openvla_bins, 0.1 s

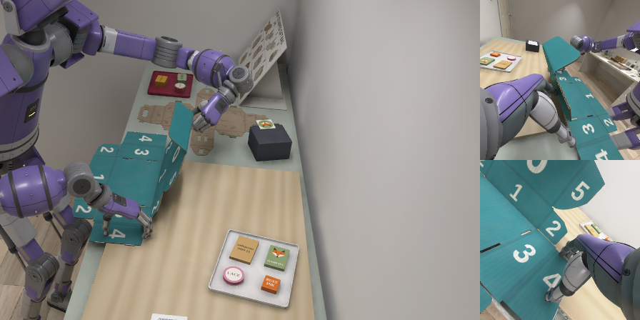R -307 188 1412, -10 81 58, 96 -6 26, 87, tips 16 -2 124, 21 94 125, 1 106 126, -12 95 122. L -164 -113 1653, -80 46 38, 3 -60 80, 66, tips 15 8 124, 15 -102 125, 6 -43 75, -10 -40 67. Base. Camera 1038, 10 -81 -58

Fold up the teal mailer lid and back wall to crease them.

128 128 128 128 128 128 216 128 128 128 128 128 128 128 126 128 128 128 128 117 126 126 128 128 131 174 128 128 128 128 129 128 128 128 128 128 128 128 128 128 128
